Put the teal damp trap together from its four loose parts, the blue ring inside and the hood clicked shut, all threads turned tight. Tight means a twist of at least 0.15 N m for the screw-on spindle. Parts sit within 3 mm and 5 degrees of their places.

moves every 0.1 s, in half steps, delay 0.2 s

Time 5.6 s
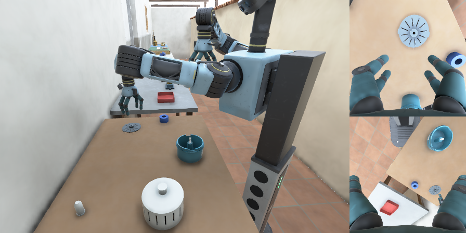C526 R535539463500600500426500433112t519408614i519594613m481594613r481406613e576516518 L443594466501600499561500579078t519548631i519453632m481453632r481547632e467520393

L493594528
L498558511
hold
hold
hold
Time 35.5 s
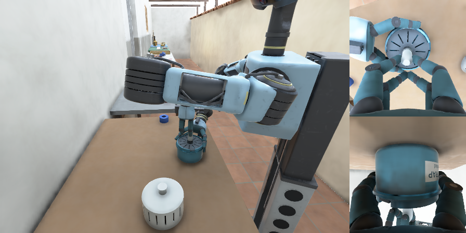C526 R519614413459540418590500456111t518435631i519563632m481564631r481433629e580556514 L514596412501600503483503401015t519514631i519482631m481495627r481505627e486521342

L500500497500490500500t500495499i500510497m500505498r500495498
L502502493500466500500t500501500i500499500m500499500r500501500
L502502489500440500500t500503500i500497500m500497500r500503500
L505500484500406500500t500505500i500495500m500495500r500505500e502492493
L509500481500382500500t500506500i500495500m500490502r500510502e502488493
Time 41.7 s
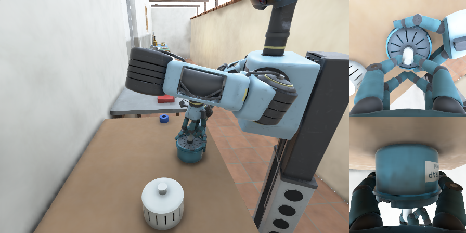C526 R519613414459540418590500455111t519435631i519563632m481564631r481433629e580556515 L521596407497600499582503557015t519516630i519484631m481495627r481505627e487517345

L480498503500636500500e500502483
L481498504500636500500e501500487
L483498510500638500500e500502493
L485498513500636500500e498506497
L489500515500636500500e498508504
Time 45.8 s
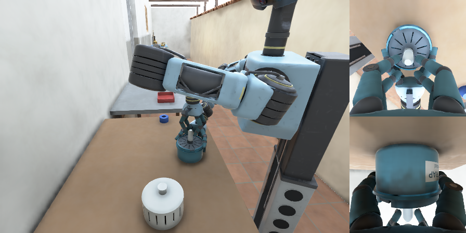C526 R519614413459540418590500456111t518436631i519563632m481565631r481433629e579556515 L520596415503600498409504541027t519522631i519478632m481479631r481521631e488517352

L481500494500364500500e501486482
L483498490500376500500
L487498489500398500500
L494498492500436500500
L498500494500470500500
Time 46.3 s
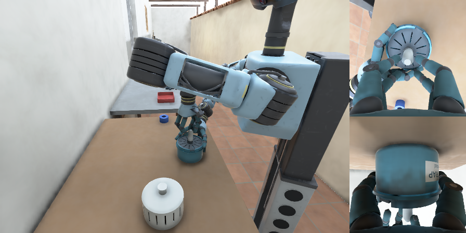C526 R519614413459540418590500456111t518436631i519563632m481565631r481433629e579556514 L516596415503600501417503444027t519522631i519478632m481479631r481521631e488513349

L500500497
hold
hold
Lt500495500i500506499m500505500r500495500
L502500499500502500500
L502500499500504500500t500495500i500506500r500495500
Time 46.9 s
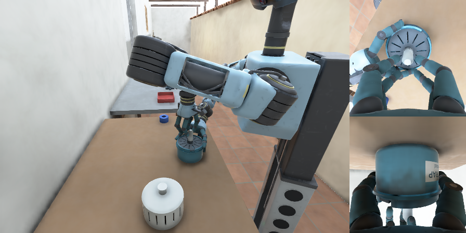C526 R519614413459540418590500456111t518436631i519563632m481564631r481433629e579556514 L515596415503600502430503429027t519521631i519478632m481479631r481521631e488513347

L502500499500506500500i500505500m500505500r500495500
L502498499500510500500t500501500i500500499m500505500r500495500
L503498500500520500500t500495498i500508497m500506498r500494498
L507500502500546500500t500487494i500520491m500516492r500484492
L514500505500574500500t500480491i500530485m500525486r500475486
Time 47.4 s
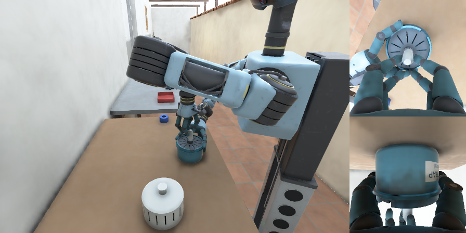C526 R519614413459540418590500456111t518436631i519563632m481564631r481433629e579556514 L515596415503600502427503432020t519518631i519482631m481486631r481514631e488513348

L518500504500602500500t500480491i500531483m500523486r500477486
L521498505500622500500t500480491i500531483
L523498501500632500500m500519489r500481489e499508516
L524498495500636500500e499506513
L523498491502636499500e499506506
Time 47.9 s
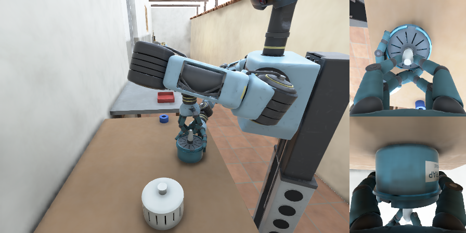C526 R519613413459540418590500456111t518436631i519563632m481565631r481433629e579555514 L518596416503600499400503493015t519515630i519484631m481495627r481505627e488515350

Rt501531505m499472505r499526506 L521500487500636500500e498508504
L518500484500636500500e498508501
L516500481500636500500e498506497
L511498477500638500500e497504490
L505498476500638500500e498506487
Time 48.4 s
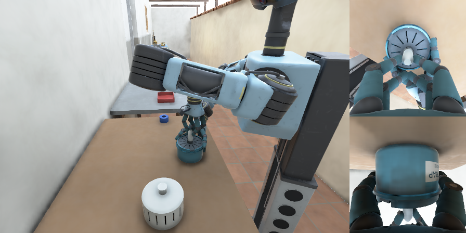C526 R519613413459540418590500456111t519436631i519563632m481564631r481433629e579555514 L522597414501600497444503583015t519515630i519484631m481495627r481505627e488516352

L499498476500636500500e497504480
L496498478500636500500e497506480
L492498479500636500500e499502478
L489498481500636500500e498502474
L485500483500636500500e499502476
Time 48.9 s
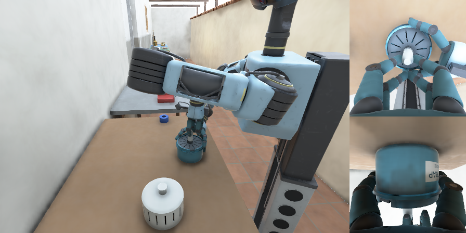C526 R519613413459540418590500456111t519436631i519563632m481564631r481433629e579556514 L523597409498600497544503590015t519515630i519484631m481495627r481505627e487518349

L482498486500636500500
L480498490500636500500
L479498495500638500500
L480498500501638502500
L481498504501636502500e502504489
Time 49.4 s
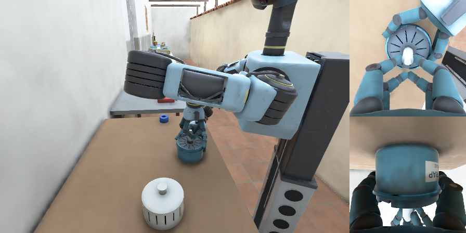C526 R519613413459540418590500455111t519436631i519563632m481564631r481433629e580556514 L519597407497600500600503508015t519515630i519484631m481495627r481505627e487518343

L483498510500636500500e500500493
L485498513500636500500e501502502
L489498515500638500500e500504503
L493498518500634500500e499506508
L497498517500620500500e498506511
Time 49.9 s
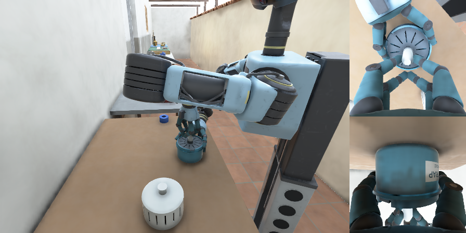C526 R519614414459540418590500455111t519436631i519563632m481564631r481433629e580556515 L515597409499600503557503418015t519515630i519484631m481495627r481505627e486519340

L501498514500600500500
L502498509500564500500
L502498503500532500500
L502498499
hold
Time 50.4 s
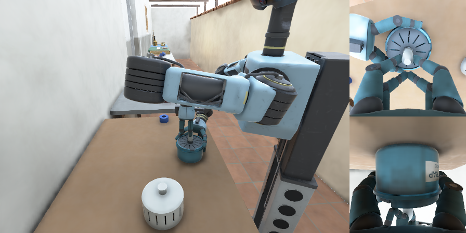C526 R519613414459540418590500456111t519436631i519563632m481565631r481433629e580556515 L514597412501600503484503401015t519515630i519484631m481495627r481505627e486520342

hold
L500498497500496500500t500485494i500525488m500514492r500486492
L502498496500488500500t500495499i500509497m500505498r500495498
L501498492500466500500t500501500i500499500m500499500r500501500
L502498489500440500500t500503500i500497500m500497500r500503500
L504500482500406500500t500504500i500496500m500496500r500504500
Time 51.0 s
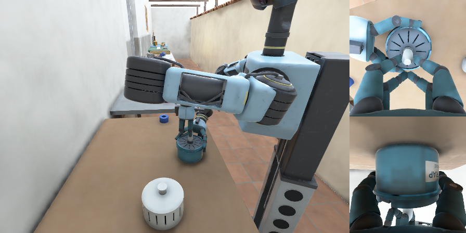C526 R519613413459540418590500456111t519436631i519563632m481565631r481433629e580556515 L514597412501600503484503401016t519516630i519484631m481494627r481506627e486521342

L507500480500382500500e502492489
L512500479500366500500t500501500m500496501r500504501e501492492
L516498481500362500500m500492502r500508502e503490500
L518498484500360500500t500501500m500491502r500509502e502494506
L521500487501360502500m500491502r500509502e500494507
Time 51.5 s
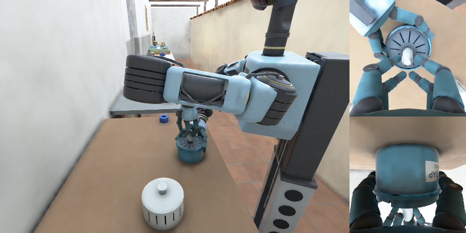C526 R519614413459540418590500456111t519436631i519563632m481565631r481433629e580556515 L515597409499600503552503415025t519520631i519479631m481490628r481510628e486520340

L522500493501360502500m500494502r500506502e499496513
L523500498500362500500e501496522
Rt499531505i500457503m500473505r500525506 L524498502500360500500m500498501r500502501e501496524
L522498506500360500500e501494524
L520500510500360500500m500499500r500501500
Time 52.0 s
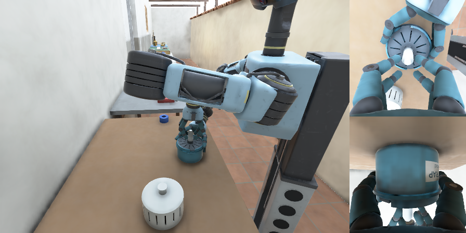C526 R519614413459540418590500456111t519436631i519563632m481565631r481433629e580556514 L519597407497600500600503504026t519521631i519479631m481480631r481520631e487518342

L518500514500360500500
L513500518500360500500
L509500518501362502500
L504500519501362502500e503496520
L500500520500360500500e503494518
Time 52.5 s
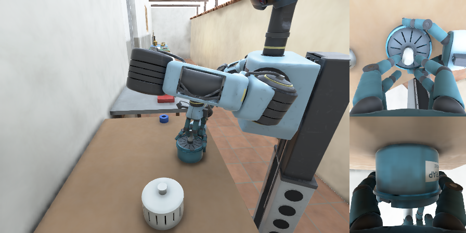C526 R519614413459540418590500456111t518436631i519563632m481565631r481433629e579556514 L523597409498600497544503590026t519521631i519479631m481479631r481521631e487518348

L495498521500360500500e503490510
L491498519500360500500
L486498515501362502500
L483500510501362502500
L480500507500360500500
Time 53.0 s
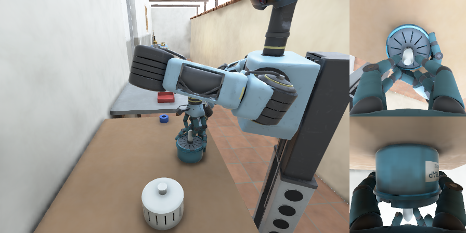C526 R519614413459540418590500456111t518436631i519563632m481565631r481433629e579556514 L522597414502600497442504582026t519521631i519479631m481479631r481521631e488517352

L480500503500360500500
L480500497500360500500
L480498493501364502500e503484483
L483498490501378502500e503482483
L487498489500398500500e502486486
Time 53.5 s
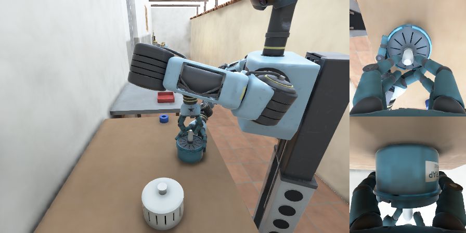C526 R519614413459540418590500456111t518436631i519563632m481565631r481433629e579556515 L518597416503600499401503489026t519521631i519479631m481479631r481521631e488516350

L494500492500436500500
L498500497500468500500
L500500497
hold
hold
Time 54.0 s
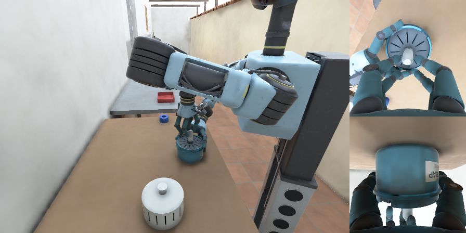C526 R519614413459540418590500456111t518436631i519563632m481565631r481433629e580556514 L515597414503600502430503429026t519521631i519479631m481479631r481521631e488513347

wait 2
L502500499500502500500t500491500i500505500m500505500r500495500
L502500499500504500500
Lt500496500i500505500
L503498500500506500500t500502500i500501500m500505500r500495500
L503498500500510500500t500503500m500505500r500495500
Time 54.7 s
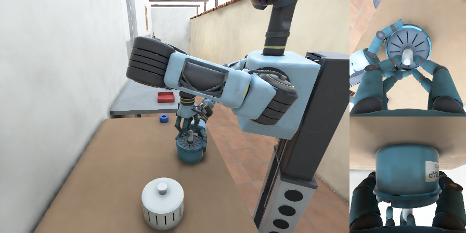C526 R520614413459540418590500456111t518436631i519563632m481565631r481433629e580556514 L515597414503600502429503429019t519516631i519481631m481482631r481518631e488513347

L504500502500520500500t500498500i500503499m500501500r500499500
L507500502500546500500t500489497i500514495m500511496r500489496
L512500503500574500500t500482493i500526488m500521489r500479489
L518498504500602500500t500478490i500532483m500527484r500473484
L521500505502622499500m500520488r500480488
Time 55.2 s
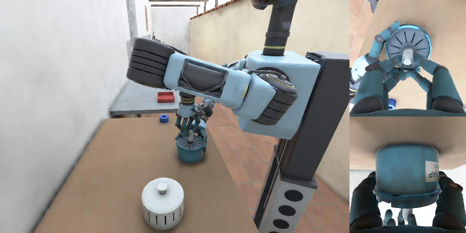C526 R519614413459540418590500456111t518436631i519563632m481565631r481433629e580556514 L516597415503600501417503444017t519516631i519483631m481490630r481510630e488514348

L523500501502632499500t500478490i500532482m500520488r500480488
L523498498500636500500e501506514
L523498491500636500500e501502512
L521498487500638500500
Ri500456503r500524505 L518500484500638500500
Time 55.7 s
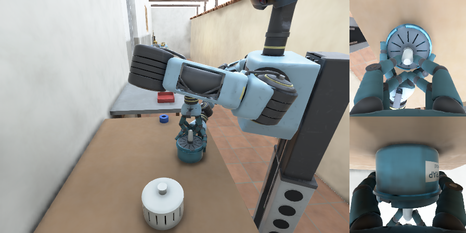C526 R519614413459540418590500456111t518436631i519563632m481565631r481433629e580556514 L520597416503600498406503534015t519515631i519484631m481495627r481505627e487516351

L516500481500636500500
L511500477500636500500
L505498476500636500500
L501498474500638500500e499500481
L495500476500636500500e499498478
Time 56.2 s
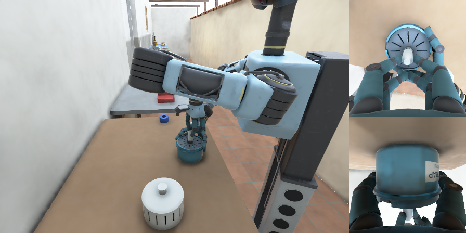C526 R519614413459540418590500456111t518436631i519563632m481565631r481433629e579556514 L523597412500600497482503598015t519515631i519484631m481495627r481505627e487518351

L492500479500636500500e498498474
L489498481500636500500e499502476
L484498485500638500500e499504476
L481498487500638500500e499502471
L481498491500636500500e499502476
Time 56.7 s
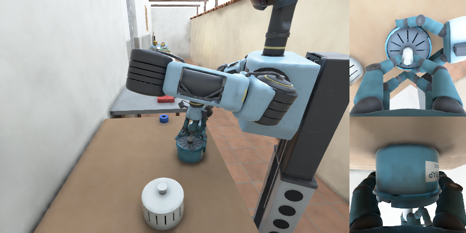C526 R519614414459540418590500456111t518436631i519563632m481565631r481433629e579556514 L522597408498600498576503564015t519515631i519484631m481495627r481505627e487518346

L479498495500636500500e500504480
L480500500501636502500e501504484
L481500504501638502500
L483498510500638500500
L485498513500638500500
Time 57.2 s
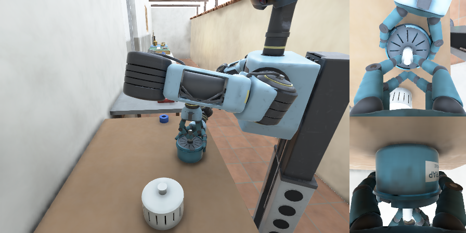C526 R519614414459540418590500455111t518436631i519563632m481565631r481433629e580555515 L517597407497600502594503466015t519515631i519484631m481495627r481505627e487519341

L489498515500636500500
L493498518500634500500e499504508
L497498517500620500500e499502513
L499498516500600500500e498502511
L502498509500564500500e499502508
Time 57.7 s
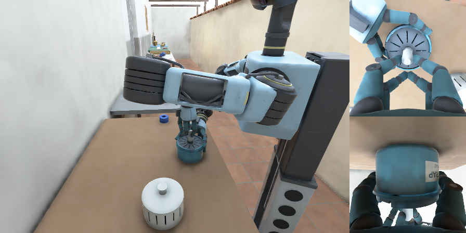C526 R519614413459540418590500456111t518436631i519563632m481565630r481433629e580556515 L514597410500600503518503402015t519515631i519484631m481495627r481505627e486520340

hold
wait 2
L502498499500500500500
hold
Lt500484493i500525488m500515492r500485492
L502498499500498500500t500494498i500509497m500505498r500495498
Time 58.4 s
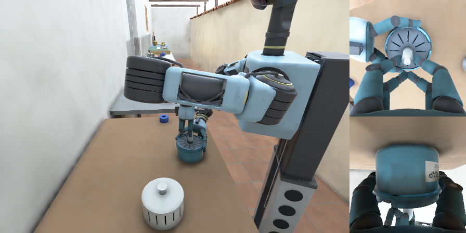C526 R519614413459540418590500456111t518436631i519563632m481565631r481433629e580555514 L514597412501600503482503402015t519515631i519484631m481495627r481505627e486520342

L502498496500490500500t500501500i500499500m500499500r500501500
L502498493500466500500t500503500i500497500m500497500r500503500
L503500488500438500500t500505500i500495500m500495500r500505500
L505500484500408500500t500505500i500495500m500490502r500510502
L507500480501386502500i500498500m500489503r500511503
L510500480501372502500t500501500m500490503r500510503e502490493
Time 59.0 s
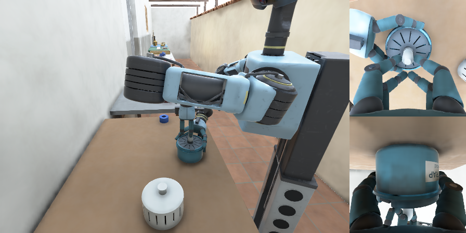C526 R519614413459540418590500456111t518436631i519563632m481565631r481433629e580555514 L514597411501600503499503400022t519519631i519481631m481492628r481508628e486520342

L513500481500366500500e502490496
L517498485500364500500m500496501r500504501e501488502
Rt501531505i500455503r500523505 L521498487500364500500
L521500492500364500500
L524500495500366500500
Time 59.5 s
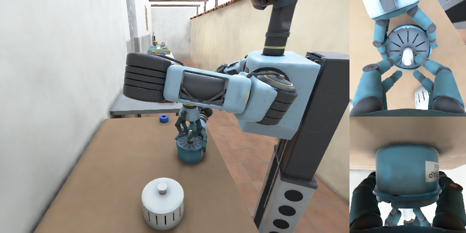C526 R519614413459540418590500456111t518436631i519563632m481565630r481433629e580555514 L516597407498600502581503441028t519522631i519478631m481480631r481520631e487519340

L523500501500366500500
L524498505501366502500e502494526
L520498510501364502500e502492526
L517500513501364502500e502492526
L513500515500364500500
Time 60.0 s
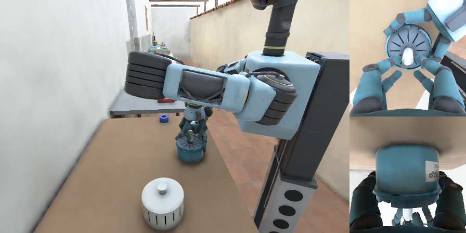C526 R519614413459540418590500456111t519436631i519563632m481565631r481433629e580556515 L520597407497600499592503539027t519522631i519478631m481479631r481521631e487519344

L510500517500366500500
L507498520500366500500
L503498520500366500500
L499500518500364500500e502496513
L493500518501364502500
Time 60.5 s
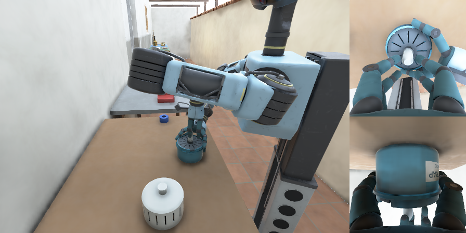C526 R519614413459540418590500456111t519436631i519563632m481565631r481433629e580556514 L523597411499600496514504599027t519522631i519478631m481479631r481521631e487518350

L489500515501366502500
L485498513501366502500
L484498509500366500500
L482500506500368500500e501490492
L484500502500382500500
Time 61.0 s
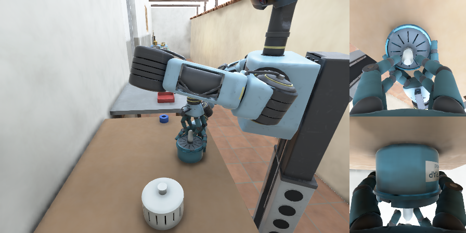C526 R520614413459540418590500456111t519436631i519563632m481565631r481433629e580556514 L521597415502600497422503562027t519522631i519478631m481479631r481521631e487517352

L484500499501402502500
L490498497501436502500
hold
hold
L502500499
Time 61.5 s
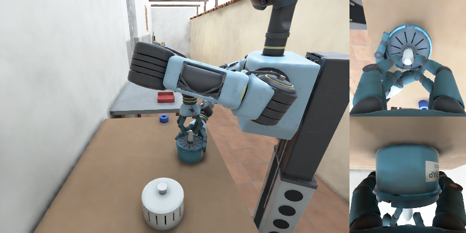C526 R519614413459540418590500456111t519436631i519563632m481565631r481433629e579556515 L518597416503600500401503484027t519522631i519478631m481479631r481521631e488515350

hold
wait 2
Lt500495500i500505500m500505500r500495500
L502500499500502500500
L503500498500504500500t500495500i500505500m500505500r500495500
L503498498500506500500t500495500i500505500m500505500r500495500
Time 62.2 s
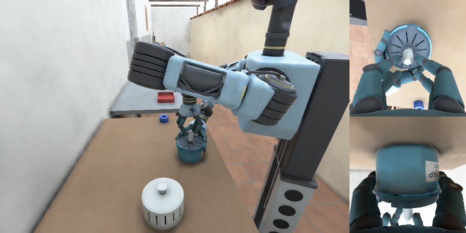C526 R519614413459540418590500456111t519436631i519563632m481565631r481433629e580556514 L517597416503600500402503480026t519521631i519479631m481480631r481521631e488515350

L503498498500512500500t500499500i500501500m500502500r500497500
L504500499500520500500t500488495i500518492m500516493r500484493
L509500498500546500500t500477488i500534480m500530482r500470482
L513500498500574500500t499470482i500543469m500538471r500462471
L518498494502602499500m500530477r500470477
